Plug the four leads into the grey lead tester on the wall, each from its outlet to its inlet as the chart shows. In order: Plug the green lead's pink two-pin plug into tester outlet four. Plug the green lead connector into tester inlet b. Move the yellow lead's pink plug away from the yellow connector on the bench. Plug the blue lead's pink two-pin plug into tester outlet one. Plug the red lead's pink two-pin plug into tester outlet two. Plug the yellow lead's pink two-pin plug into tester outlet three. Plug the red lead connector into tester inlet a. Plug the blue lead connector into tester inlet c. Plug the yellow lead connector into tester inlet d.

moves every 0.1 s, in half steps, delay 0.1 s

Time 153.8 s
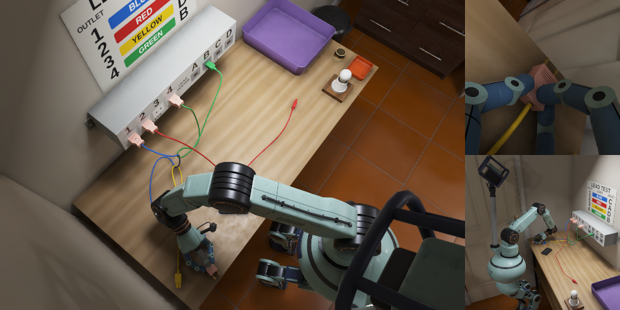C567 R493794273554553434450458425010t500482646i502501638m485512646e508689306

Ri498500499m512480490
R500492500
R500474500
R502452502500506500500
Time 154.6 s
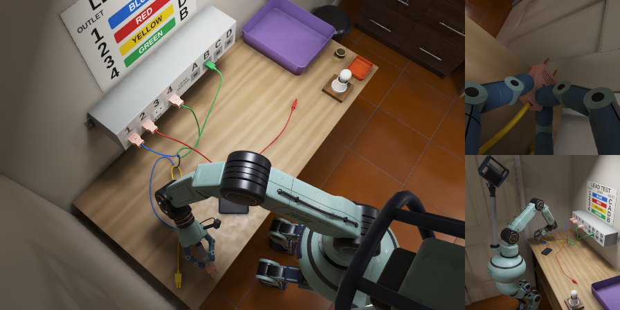C567 R492775276533557425434457438010t500482646i500501638m484511646e519670309

R495442546503554505500
R493450549504554503500
R492452553504556503500i501500501m512480490
R494454554501556504500
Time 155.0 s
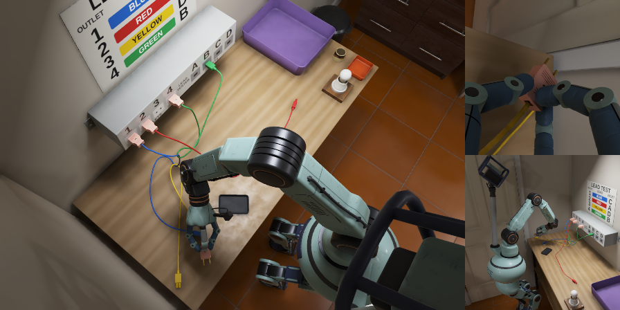C567 R490765285503560420417457465010t500482646i500501638m484511646e533656315

R494456556501556504500i500499500
R492458557501556504500
R491458559501556504500
R491460559501554504500
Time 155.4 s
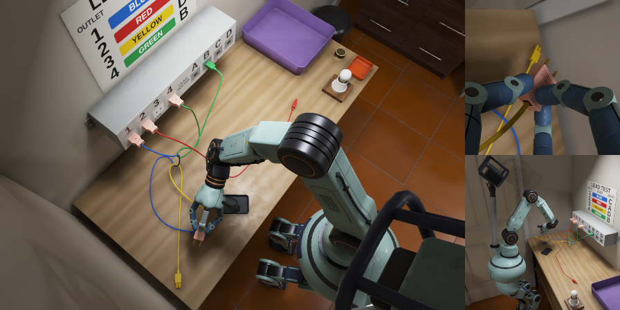C567 R487755300464560429411454506010t500482646i501501638m483510646e547646315

R491462561501556504500
R491462563501556504500
R491462563503556505500
R491464563503556507500
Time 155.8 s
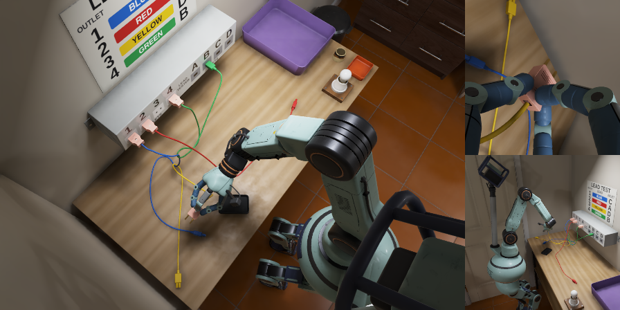C567 R484747312439559448421451537010t500482646i501501638m483510646e559639311

R491466563501556506500
R491466565501556506500
R493466566499556506500
R495468564499556506500
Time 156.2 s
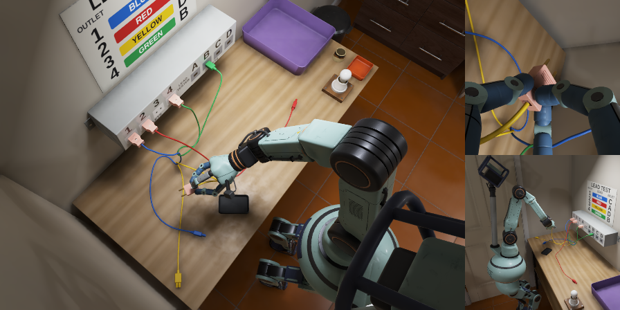C567 R481739330419556482449448569010t500482646i501501638m483510646e568634305

R495470564497556506500
R495472564495556505500
R495474566495556507500
R494478568493556509500m514482489
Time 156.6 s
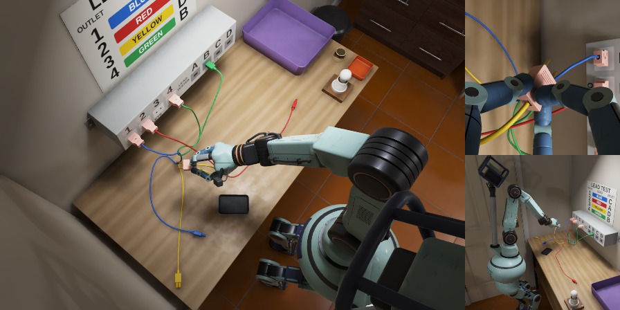C567 R480734343416552511479449583010t500482646i501501638m483510646e573632300

R492484568491554509500
R486488567489554506500
R481494564489554506500
R476500557489550505500
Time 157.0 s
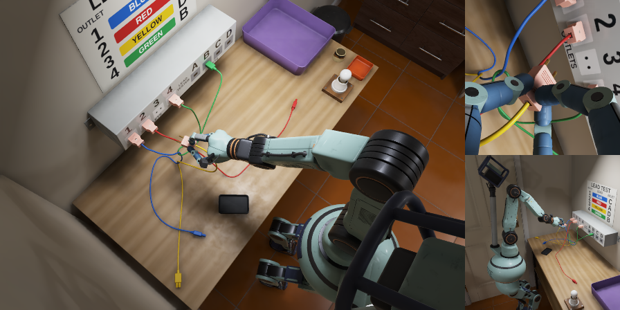C567 R478731360425550543522457588010t500482646i501501638m483510646e571633300

R471504550490544503500
R463504543490532501500
R456502536494518499500
R459500532498510500500
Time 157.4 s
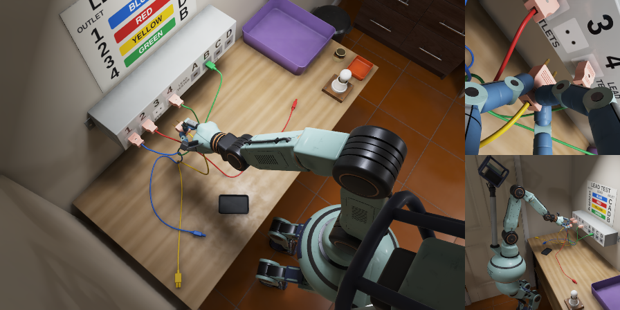C567 R470732370435553554539462584010t500482646i501501638m483510646e564635303

R468500524
R480500515
hold
hold
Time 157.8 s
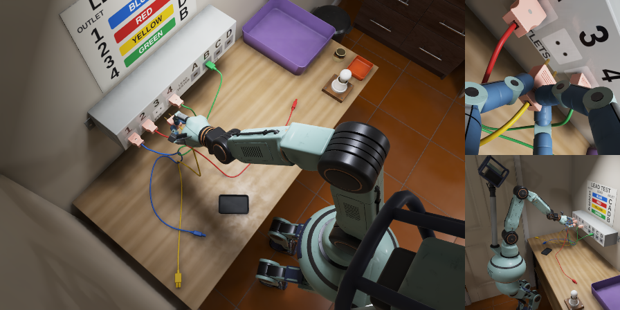C567 R466732372436553555540462584010t500482646i501501638m483510646e560637306

hold
R498500502
R495500505502498500500
R493500507504496499500
R491498507504496499500
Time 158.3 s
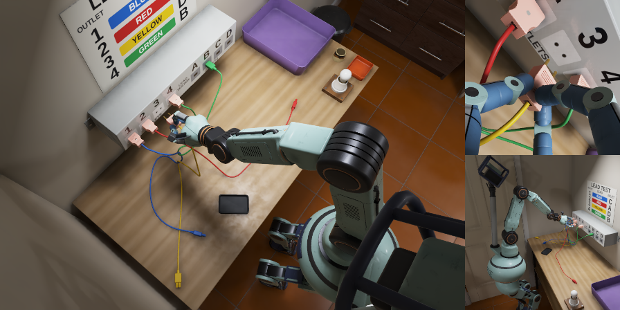C567 R465732373435553555539461583010t500482646i501501638m483510646e559638306

R491498505502496498500
R491500507502496498500
R491500507504496499500
R493500507504496499500
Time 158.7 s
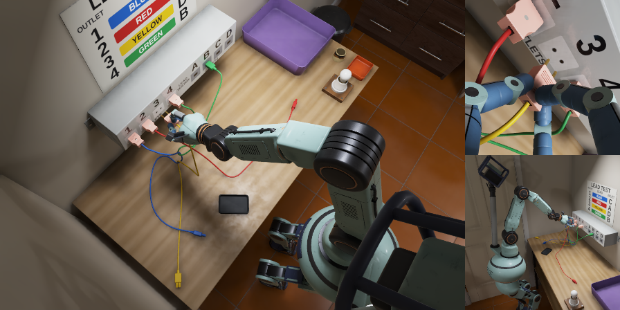C567 R463732375434552554536458584010t500482646i501501638m483510646e558638307

R493498507504496499500
R493498507502496498500
R491500507502496498500
R491500507
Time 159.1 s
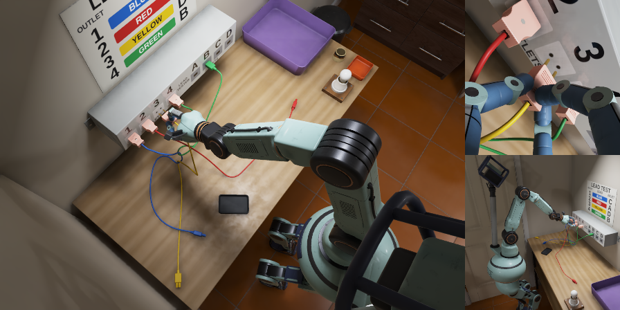C567 R462731376433552553533456584010t500482646i501501638m483510646e557639308

R491500507
R491500507
R491500507
R491500507
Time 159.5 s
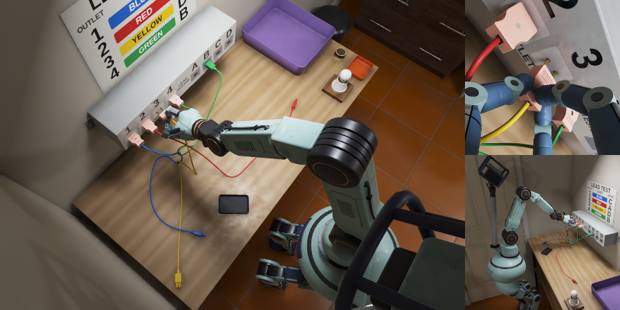C567 R460732377433552553532456584010t500482646i501501638m483510646e555640309

R491498507
R489498508
R486500510
R484500512
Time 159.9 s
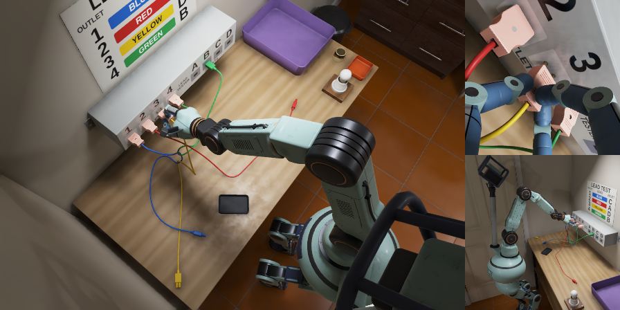C567 R458731378433552553532456584010t500482646i501501638m483510646e554640310

R486500510
R500502500500500500500
R500502500
hold
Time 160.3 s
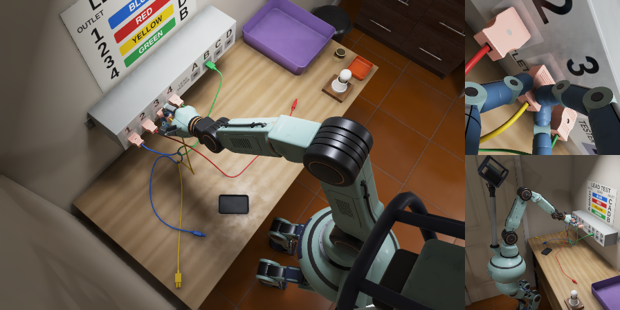C567 R458731379433552553532456584010t500481646i501501638m483510646e554640310

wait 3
Rt500510495m512487492
Rt500504499m504495498
Rt500499500i501501500m499500500
Rt500497500i503502500m497501500
Rt500496500i504502501m497502500
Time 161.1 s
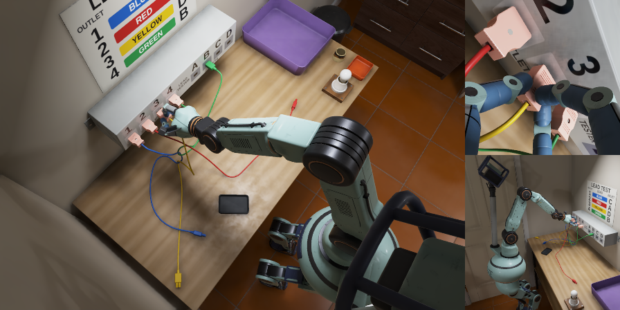C567 R458731379433552553532456584013t500480647i501501638m481511646e554640310

hold
Rm498501500
Ri509505504m501500500
R502500498502500502500i512507506m501500500
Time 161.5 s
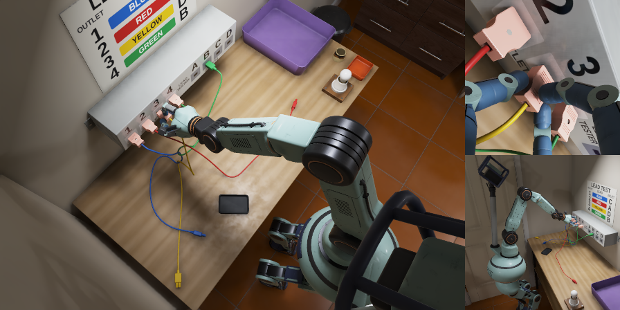C567 R458731379433552553532456584020t500476647i505503639m479512646e554641310

R509506495510500514500i513508506
R516510490519500525500i510506505
R520514485523498534500m500500501
R523516483527498538500t500506500i499499502m504497501
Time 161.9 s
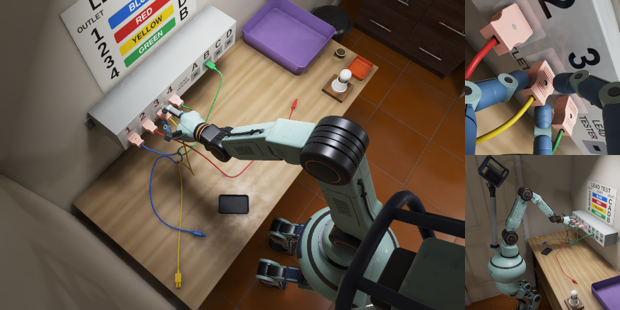C567 R461733377424530558541452578030t500476647i519511646m480512647e552642311

R520516485529498538500m508495501
R514512490526500532500t500506500i496498500m505497500
R507508495516500518500t500506500i495497500m506497500
R502504500505500507500t500505500i495497500m506497499
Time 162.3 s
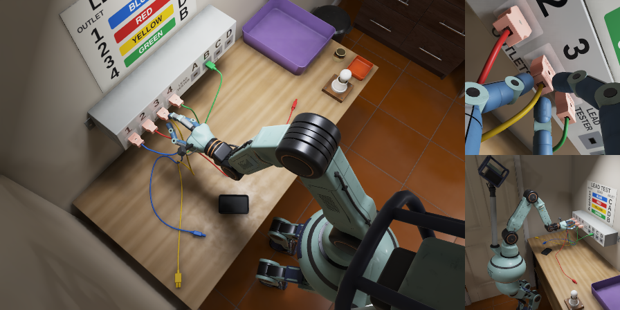C567 R463735374421508560549450571018t500483647i515509647m486508647e542650317

Rt500506500
Rt500506500i495497500m506497500
R500500500t500506500i495497500m505497500
Rt500506500i495497500m505497500
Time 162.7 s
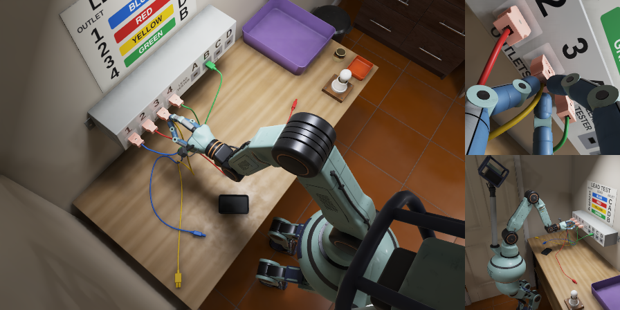C567 R464735375421507560550450571005t500490647i510506647m492505647e542650317

Rt500506499i495497499m505496499
Rt500504499i495497500m506496499
Rt500502498i495497499m502498498
Ri494497499m502498498
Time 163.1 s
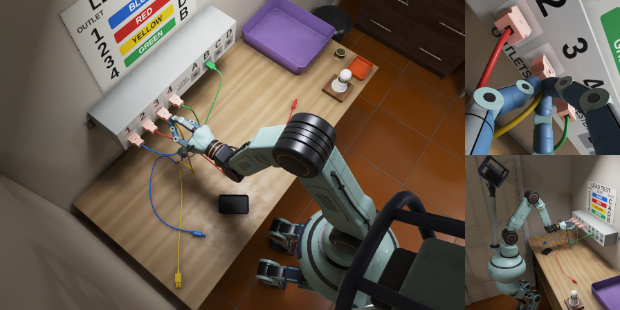C567 R464735374421507560550450571002t500489648i506503648m492505648e542650317

Rt500505498i496498499m505497498
Rt500510496i492496496m511494495
Rt500514494i488494492m516491491
Rt500516492i484491489m519490488
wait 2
R495500503
R493500507
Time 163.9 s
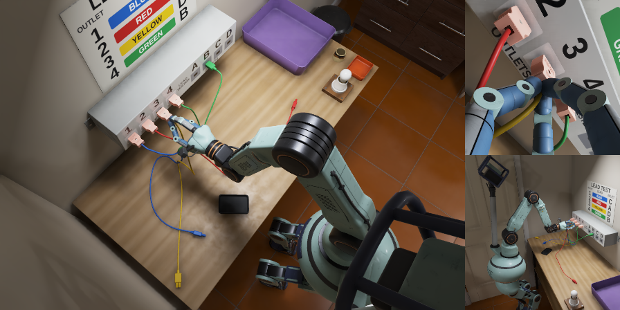C567 R464735374421507560550450571000t500491648i505504648m494504648e542650317

R491500509
R486500510
R484500512
R482500514
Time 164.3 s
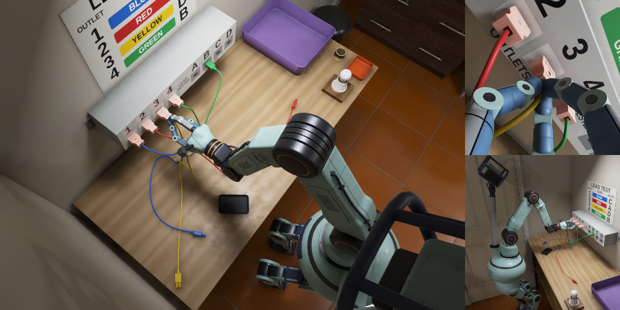C567 R463734375421507560550450571000t500491648i505504647m494504648e541650317

R479500517
R477500519
R479500517m516490489
R475500521
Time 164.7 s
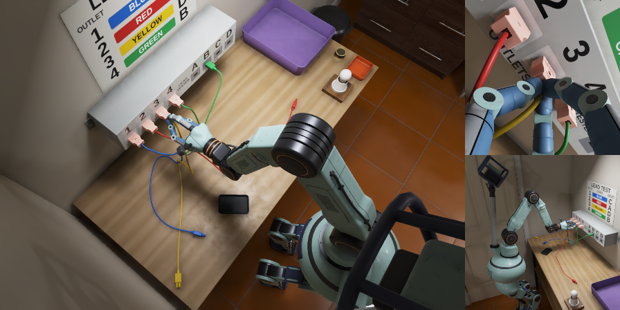C567 R462735376421507560550450571000t500492648i505504647m494504647e541651318

R472500524
R468500526i485490490
R465500529
R493506505500500500500
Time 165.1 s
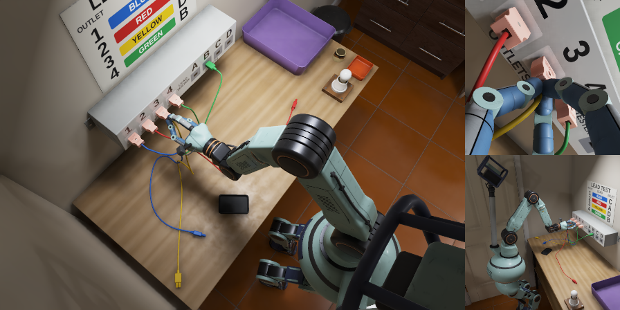C567 R462734376421507560550450571000t500492647i506505647m494504647e541651318

hold
hold
hold
hold
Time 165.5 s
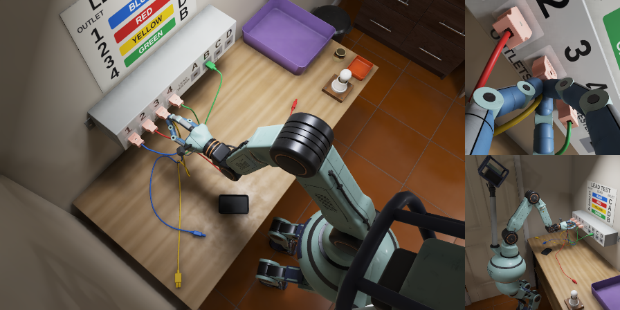C567 R462735375421507560550450571000t500492647i506505647m494505647e541651318

hold
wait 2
R498502502
hold
hold
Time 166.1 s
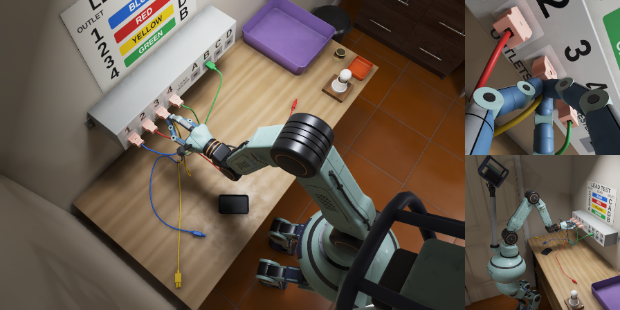C567 R462735375421507560550450571000t500492647i506505647m494505647e541651317

hold
hold
R500502502
hold
R498502502
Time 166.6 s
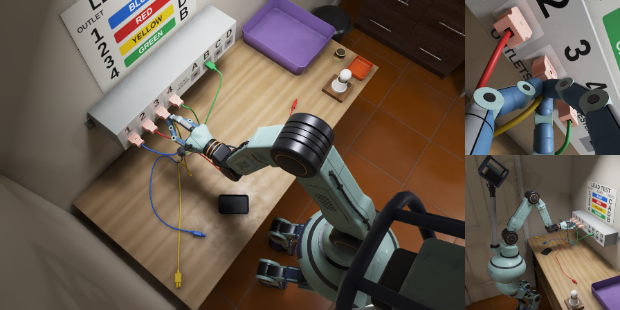C567 R462735375421507560550450571000t500492647i506505647m494505647e541651317

hold
hold
R500500500
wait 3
R498502502
R493502507t500508495i491493493m509493493
R491502509t500499498i501499498m499499498
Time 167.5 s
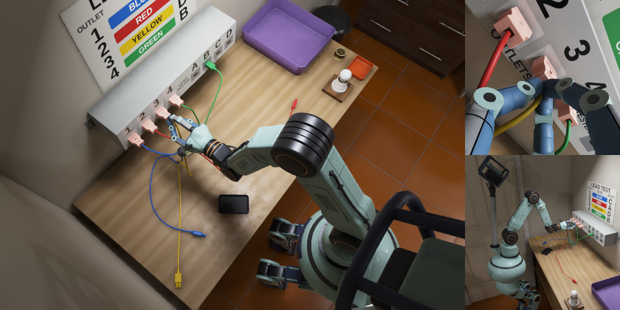C567 R462735375421507560550450571000t500492647i506505647m494505647e541651317

Rt500493499i507503499m493503499
Rt500492500i508503500m492503500
R495502505t500493500i509504501m492503500
Rt500497500i508504502m493502501
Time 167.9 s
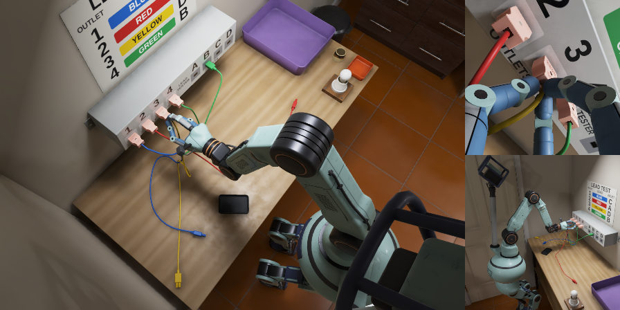C567 R461735376421507560550450571010t500484646i510506644m490507645e541651318

Ri508504503m494502502
Rt500501500m495502502
Ri502501501
R500498500t500492500i506503500m487507502
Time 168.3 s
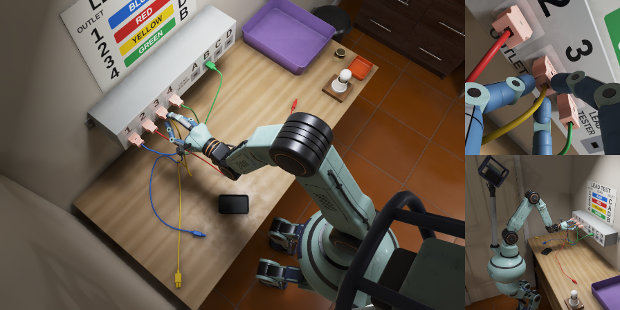C567 R461735376421507560550450571018t500484646i517510647m487507645e541651318

R511498492t500491500m486508502
R525492481498500498500m492505501
R534476473497500495500m500501500
R540462471493502493500
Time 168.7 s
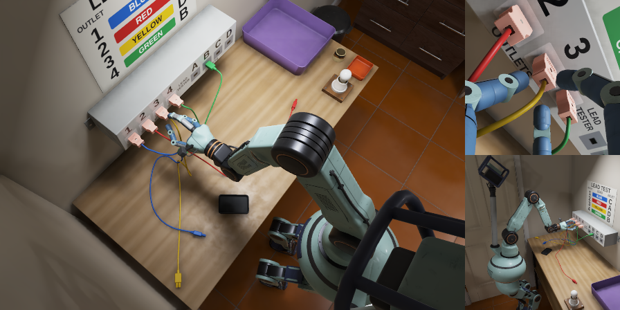C567 R466733373421509560549450572036t500475646i522512647m475514647e545647315

R544460476489506492500
R548468489485514492500
R565488513481526491500m501499500
R582508536477536493500
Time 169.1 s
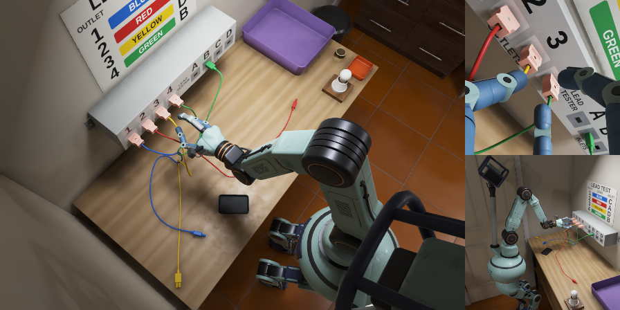C567 R476727370426519565552454572035t500475646i522512647m478513647e559638306

R589526553477540493500
R592540560477540493500
R596548560477540493500
R596552560479538491500
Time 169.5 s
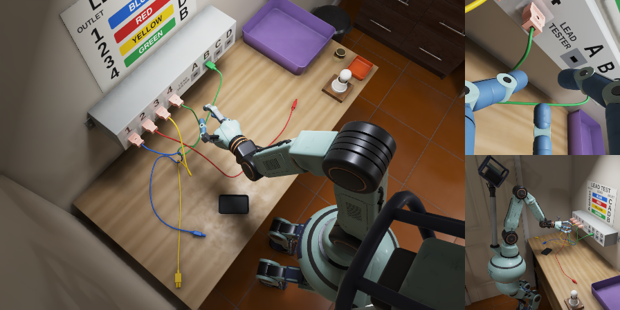C567 R498735384451536579571463560034t500475646i522512647m478512647e563636306

R595556558481538491500
R593560556483536493500
R594562552485534494500
R596562550485534494500
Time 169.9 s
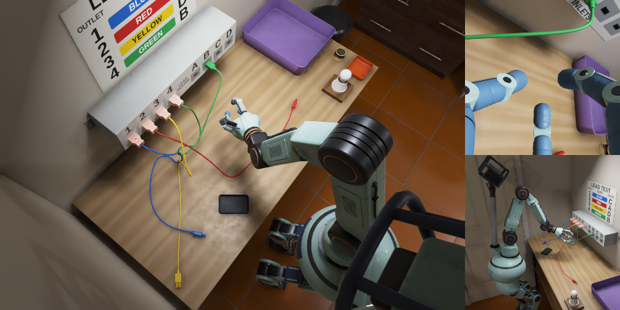C567 R520748396475549583583466545034t500475646i522512647m478512647e560639313

R596562548485532494500
R596562548487532494500
R596564546487532494500
R597564544487532494500
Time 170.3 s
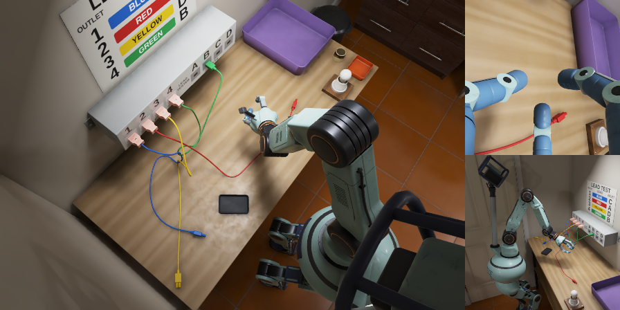C567 R541762406496559581590467528034t500475646i522512647m478512647e557644325

R597564544487530494500
R597564542487528494500
R595562540488528496500
R592558537490528497500
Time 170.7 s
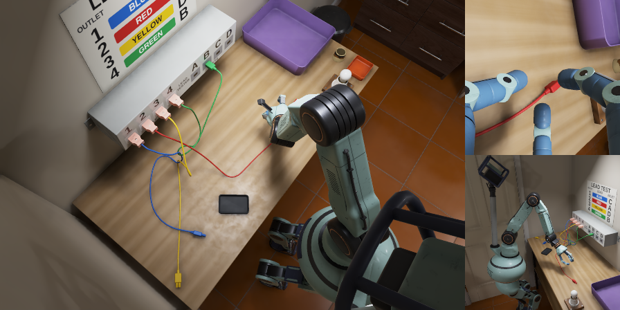C567 R560774414513565575593465514034t500475646i522512647m478512647e558652340

R576550531490522497500
R559540525492516499500
R542528518496512499500
R527516512498508500500
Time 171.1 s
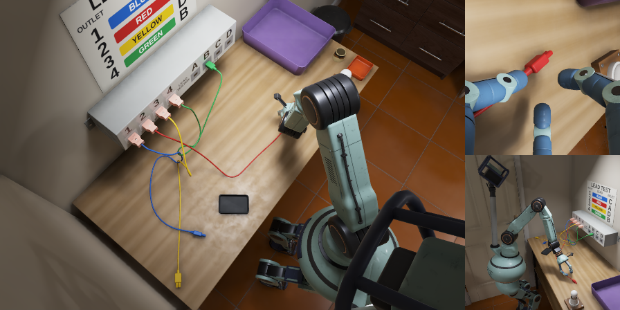C567 R576784421525570567594465502034t500475646i522512647m478512647e561659350

R514508504
R504502501
hold
hold
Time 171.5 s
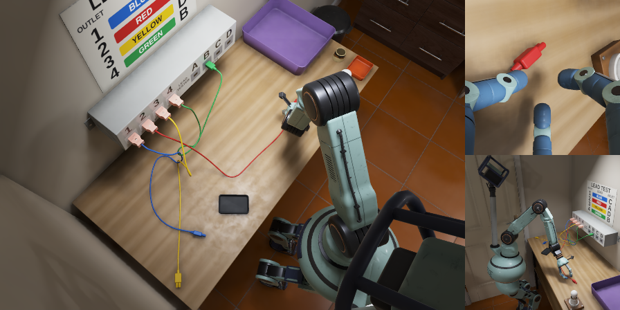C567 R578786421526570566594465500034t500475646i522512647m478512647e562660351

R505502511
R509504522
R516506529500500498500
R518506533
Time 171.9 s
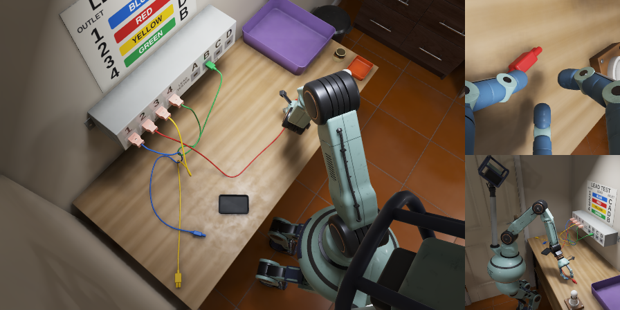C567 R580787425527570566593464500034t500475646i522512647m478512647e563661353

R512510526
R506514515
R503512508
R501512504
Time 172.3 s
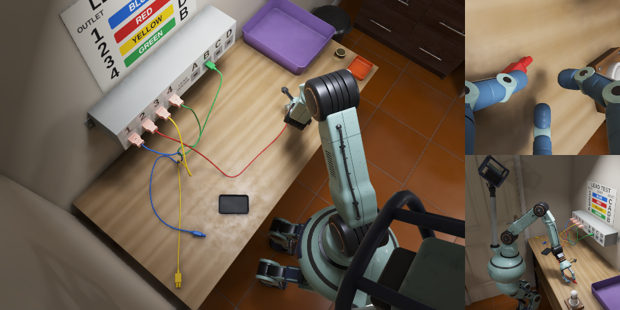C567 R582789430527570567593464500033t500476646i522512647m478512647e564664356

R499510504t500499501
R495508503t500497502
R491506505t500495503
R489506505t500493503
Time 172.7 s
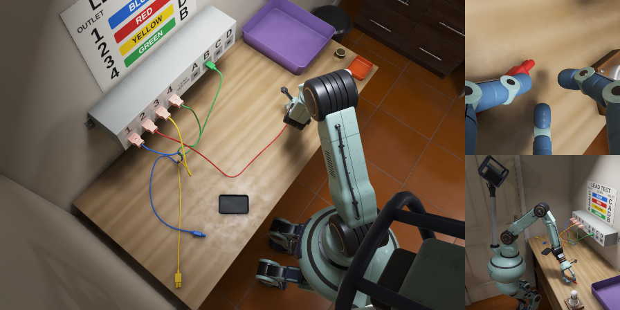C567 R581790430527569567593464500030t500481645i522512647m478512647e563665357

R485508506t500491504
R483508506t500489504
R483500508t500488504
R481492505t500486505
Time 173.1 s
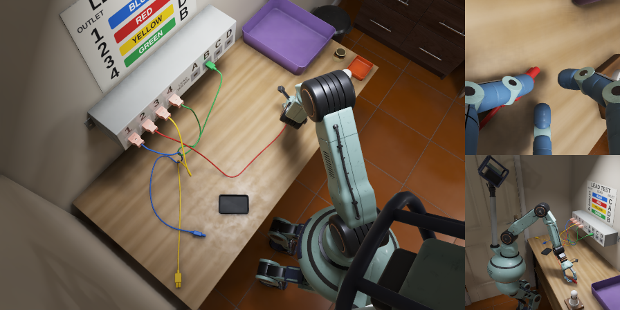C567 R577789432527570567593464500035t500474647i522512647m478512647e562665356

R482488499502500498500t500488503
R479484491504500499500t500500499
R477488478508500497500t500505498
R476494468511500495500t500507498
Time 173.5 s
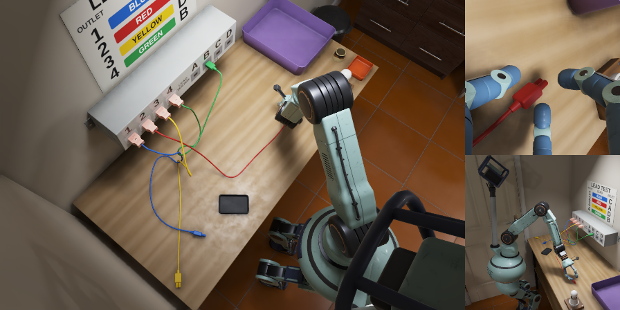C567 R573787430528567569593463499037t500471648i522512647m478512647e559664354

R479496467513500494500
R482496471511500495500
R485498478508500497500
R488498484507500497500
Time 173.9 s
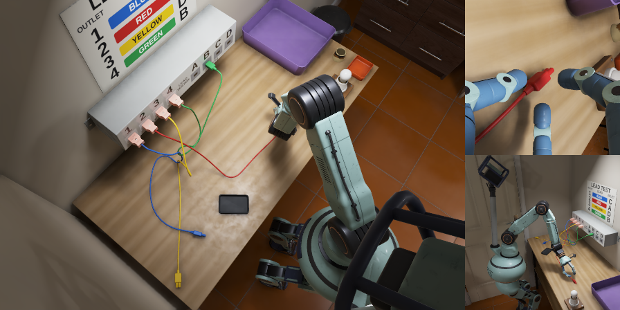C567 R569786423530560575592460495034t500475647i522512647m478512647e554665351

R495500491
hold
hold
hold
R509502505496504501500
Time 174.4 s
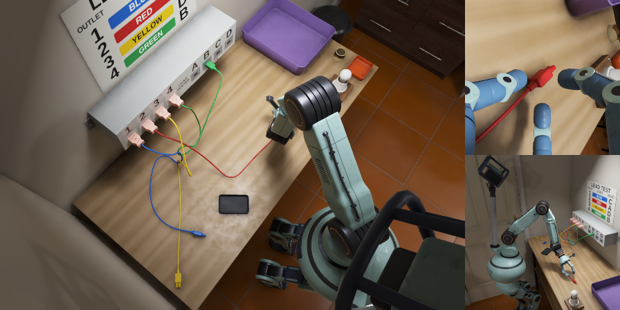C567 R569786422530559575591459495034t500475647i522512647m478512647e553665351

R523502511493508503500
R534502517491510505500
R540504518489510506500
R542504520489512506500
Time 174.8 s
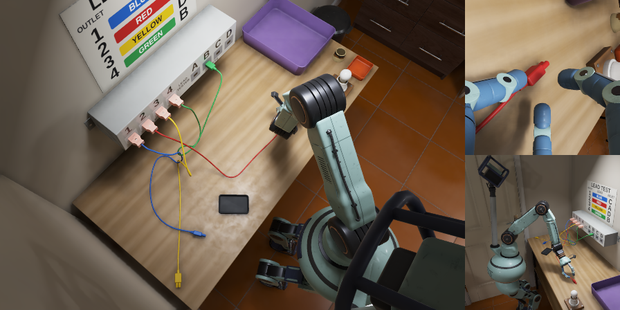C567 R575787425533565569592462491034t500475647i522512647m478512647e557664353

R540504520489512505500
R526508516492508503500
R515512510495504503500
R507514507
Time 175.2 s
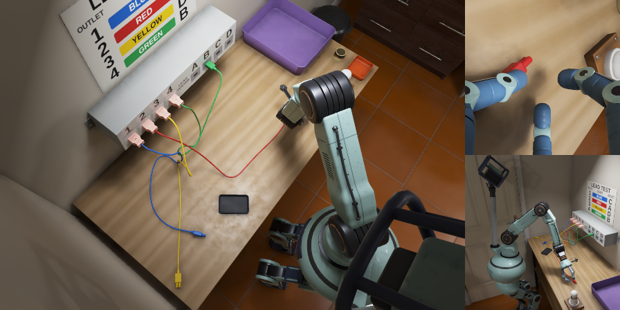C567 R582788429535570563593464488034t500475647i522512647m478512647e561664355

R503514505
R500510502
R495508503
R493508505t500495502
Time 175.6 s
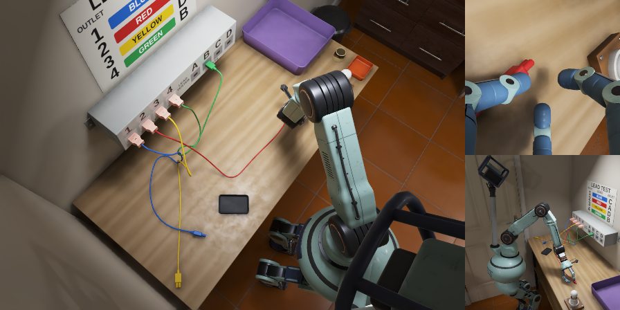C567 R581790430535570563593465488031t500480645i522512647m478512647e561666356

R489508506t500494503
R485508508t500492503
R482508510t500490504
R482508510t500488504
